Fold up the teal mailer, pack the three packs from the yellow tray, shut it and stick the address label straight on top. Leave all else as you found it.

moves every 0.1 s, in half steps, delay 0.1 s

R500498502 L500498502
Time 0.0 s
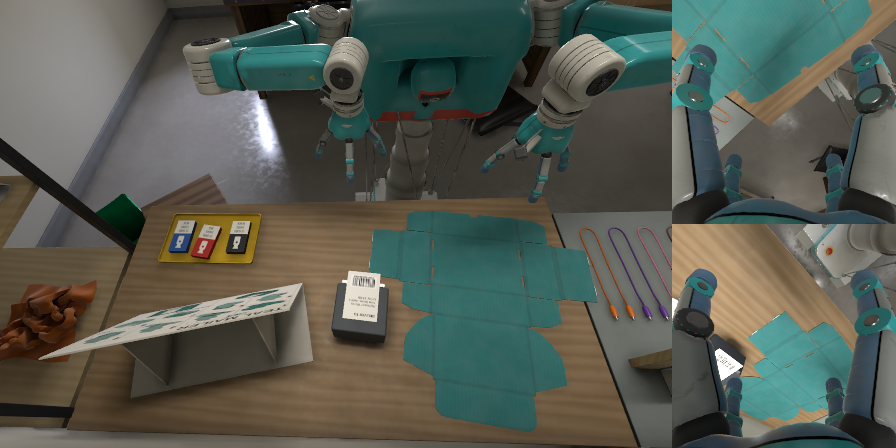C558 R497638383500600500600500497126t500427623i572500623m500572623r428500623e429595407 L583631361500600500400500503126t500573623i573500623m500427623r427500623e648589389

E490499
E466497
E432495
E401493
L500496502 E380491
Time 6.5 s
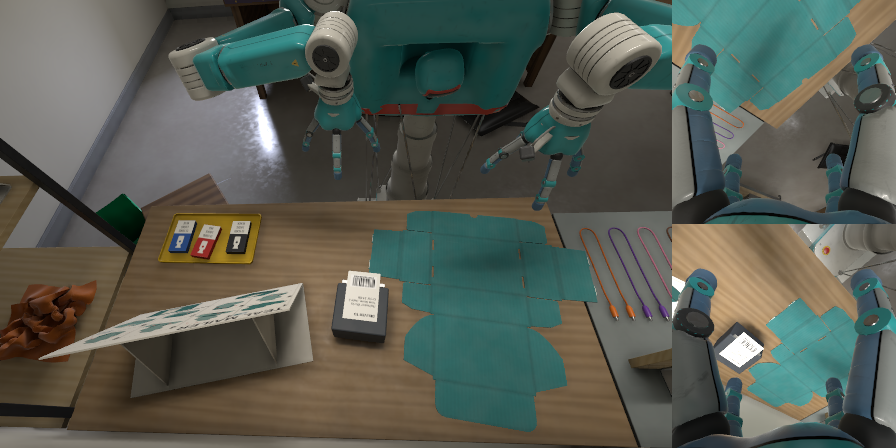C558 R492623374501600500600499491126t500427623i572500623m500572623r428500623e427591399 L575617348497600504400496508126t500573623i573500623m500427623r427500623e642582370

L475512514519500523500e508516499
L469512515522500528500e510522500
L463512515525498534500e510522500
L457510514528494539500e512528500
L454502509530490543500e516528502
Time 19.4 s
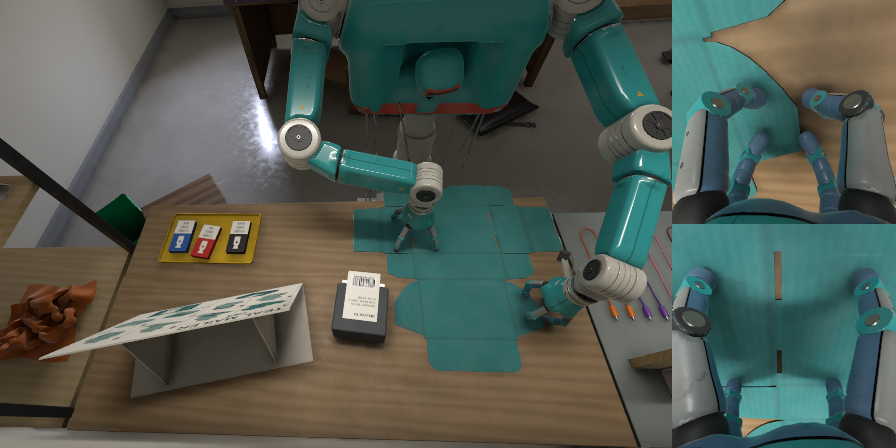C558 R538698365501600499569499427126t500426622i573500623m500573623r427500623e469631385 L603698312486599508582507557045t500529623i529500623m500471623r471500623e636624372

hold
Rr502500501
Rt500503501
L494500499499502504500r501500500
L494498499500500516500
Ri499500500 L496494501499500532500
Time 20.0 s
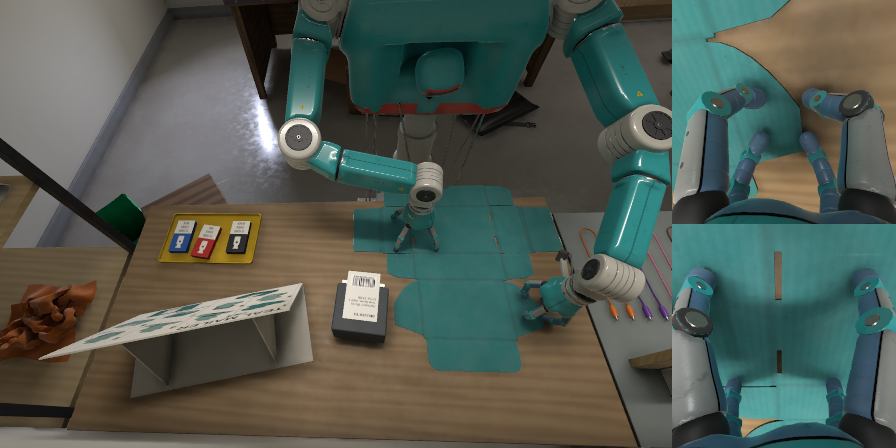C558 R538698365501600499568499427126t500427623i573500623m500573623r427500623e470631385 L603698312485599507582508557045t500529623i529500623m500471623r470500624e636624372

L500494502498502540500
Ri499500501 L500494500498502540500r504500499e532516515
L500494502496502538500
L500492502492502537500r506500499
Rt500504502i498500501 L499492504485504534500
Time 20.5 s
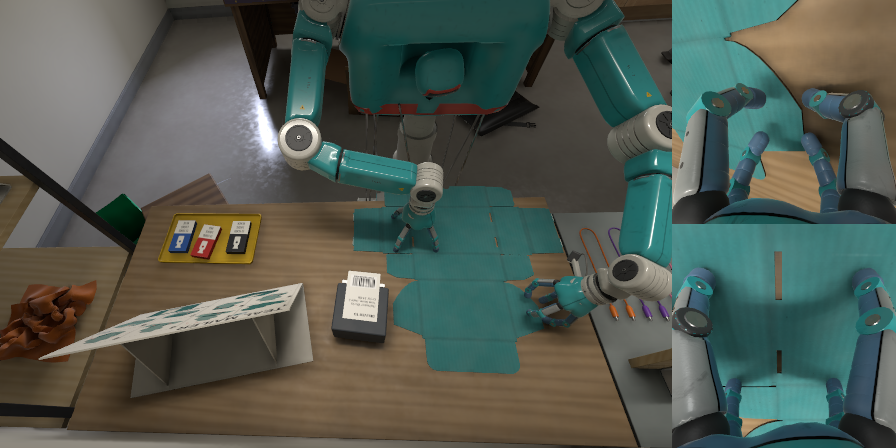C558 R538698365501600499568499427126t500427623i573500623m500573623r427500623e469631385 L603697312456590505575534557045t500529623i529500623m500471623r467500624e645628376

Rr503500502 L499492506480504527500r508500498
L495494505475496520500
L491494505473488516500r509500498
Rr503500501 L489494504478478511500r509500498
Rm500500501 L486494502485468506500r509500498
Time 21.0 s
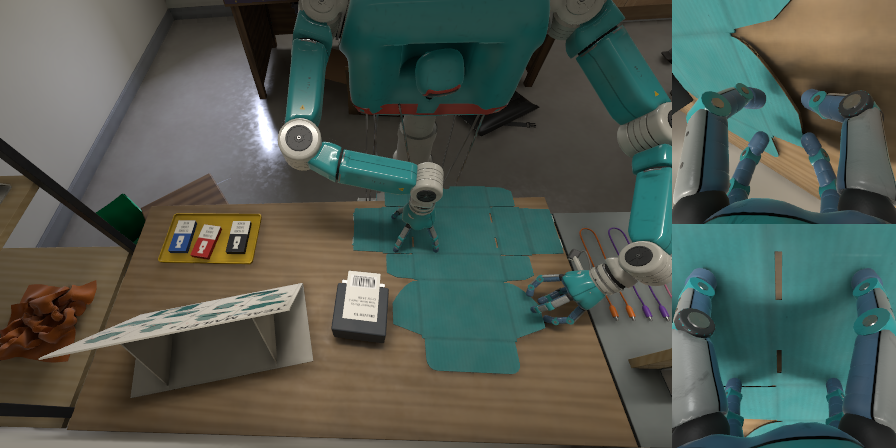C558 R538698365500600500568499426126t500427623i573500623m500573623r427500623e470631385 L603695312438577486564559549044t500529623i529500623m500471623r468500623e658635385

R499516504 L486494500493464503500r509500498
Rr503500501 L488496498498464502500e521488509
Rt500504501 L492498499500464502500r508500498e517484505
L492494497502466502500
Rr504500501 L492490499506474501500r501500500
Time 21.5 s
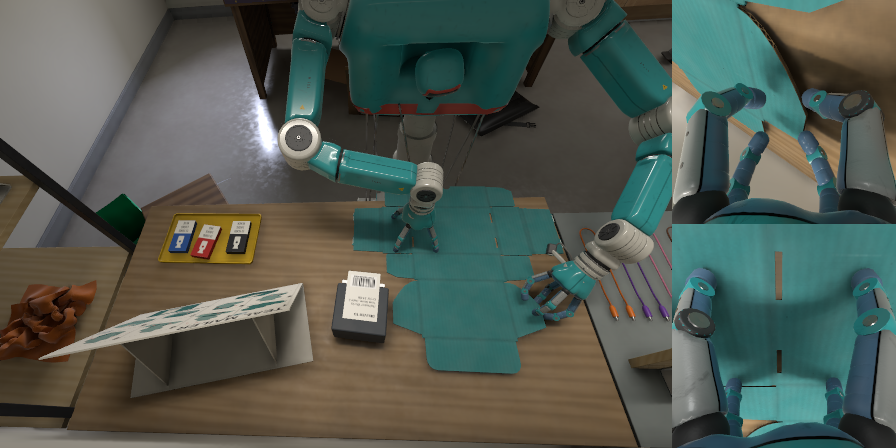C558 R538698365500600499568499426126t500427623i573500623m500573624r427500623e470631385 L601695311446575462545564562045t500529623i529500623m500471623r474500622e666634391

Rm500499499 L488484498514484502500r496500501
L486482498519496505500r495500501
Ri498500500 L482480497521506507500t500497499r495500501
L482480497521510507500t500496499r496500501
L482480497517510507500r497500501
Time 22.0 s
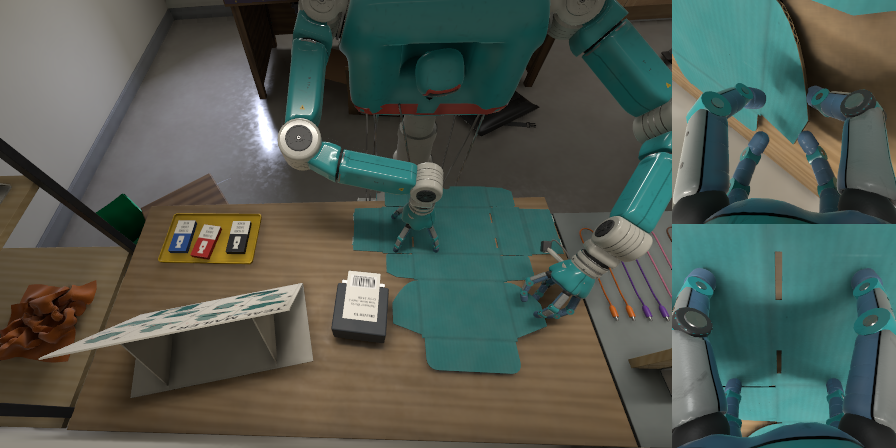C558 R538698365500600500568500426126t500427623i573500623m500573622r427500623e469631385 L600692311448578466536556574047t500532624i529500623m500471623r472500623e665631388

Rm500499501 L486488498512506504500t500496499
L492492499t500496499r500500501
Rt500505502 Lr501500500
Ri498500502 L498496500500500502500
Rm500498501r504500502 L498496500
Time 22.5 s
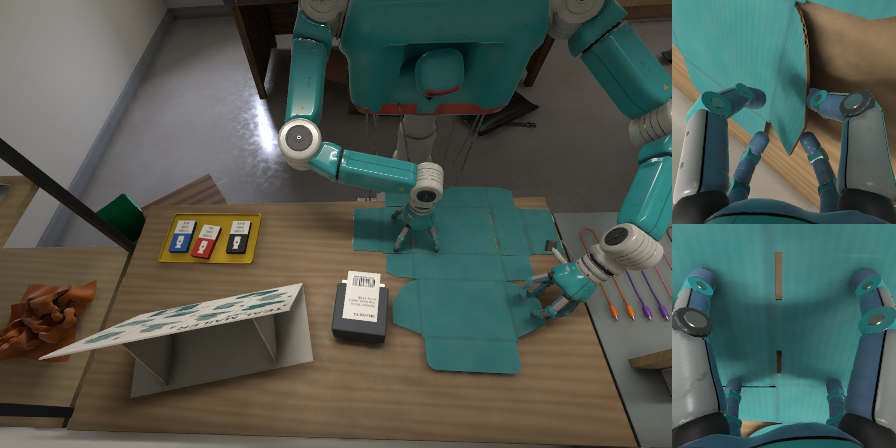C558 R538698365500600500568500426126t500427623i573500622m500573623r427500623e470631385 L598690311445580475538550578045t500529623i529500623m500471623r470500624e661630385

Lt500497499
R499514504t500507501i494500501m500494501r508500502 L502496498t500502499i505500500m500495500r496500499
R499502504t500513501i487500500m500487501r513500501 L527496498t500512500i513500501m500487501r488500500
R499488504i488500500 L549496498502500502500t500519500i517500501m500483501r483500500
R499474504t500511500i488500500m500487500r513500500 L538490502513502508500t500519499i514500500m500486500
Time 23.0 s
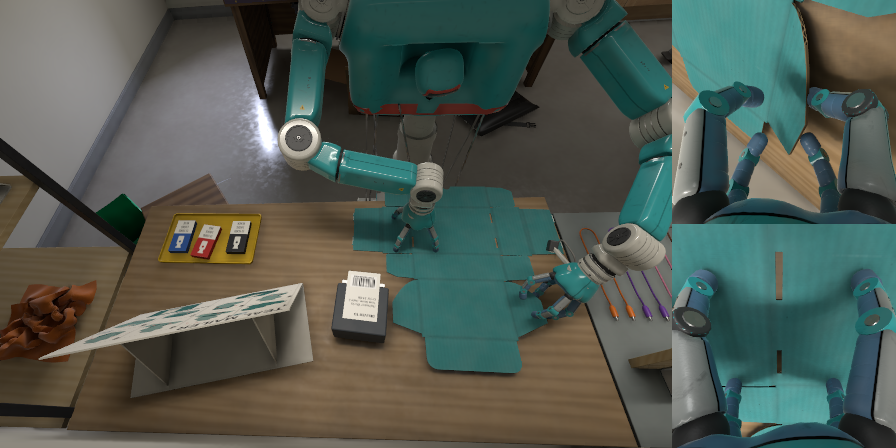C558 R538698365500600500568500427126t500431623i570500623m500571623r429500623e470631385 L600690310445579475537551577053t500533623i533500623m500467623r467500623e662631386

R502466502498500500500t500506499i490500499m500489499r511500499 L511482506522502516500t500509500r492500500
R503474505495506493500t500505499i489500499m500489499r511500499 L493476507527502520500t500501500
R505486509494512487500t500504500i489500500m500488500r512500500 L493476509529502523500
R504494511493516483500t500505500i488500500m500487500r513500500 L493476509527504522500
R506494511493516483500t500507500i487500500m500487500r513500500 L493484509525504520500
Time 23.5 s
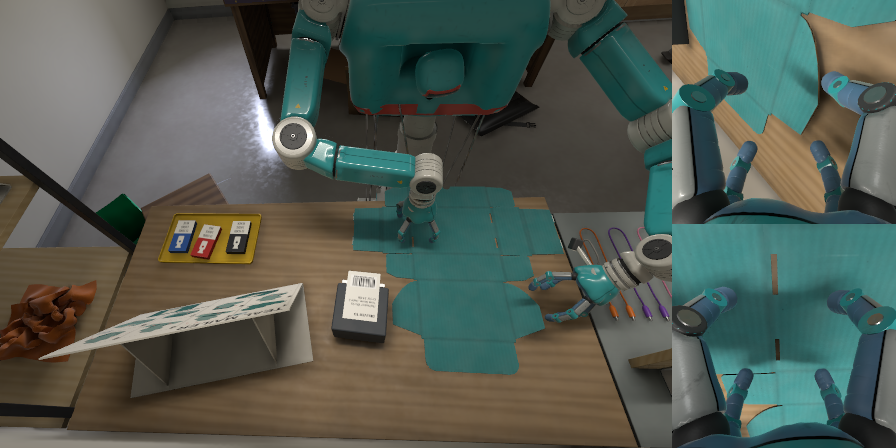C558 R539692366505600497565495424094t500444623i551500623m500551623r449500623e466630385 L603686312433573490532540586081t500548623i547500623m500453623r454500623e660631384

R506494511492516485500t500508500i488500500m500488500r512500500 L495518507516502513500
R506496511490516484500t500509500i488500500m500488500r512500500 L497552504
R506496511491518482500t500509500i488500500m500488500r511500500 L500544502
R506494511493518483500t500509500i495500500m500495500r505500500
R506494511492516485500t500512500i495500500m500495500r505500500
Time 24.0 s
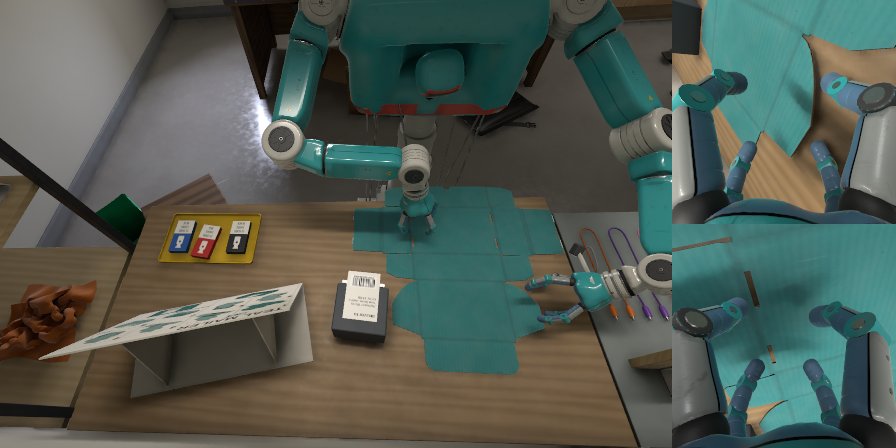C558 R541692368519597488550479416065t500456623i535500623m500534623r466500623e460634389 L602691313426567500530532590081t500547623i547500623m500453623r454500623e651635382

R508496511490516484500t500512500i497500500
R508496511491516482500t500505499i491500498m500492498r508500498
R506496511493516483500t500515495i475500491m500476491r524500491
R506494511492516485500t500504499i496500499m500497499r504500499
R508494511490516484500t500512497i489500496m500489496r512500496
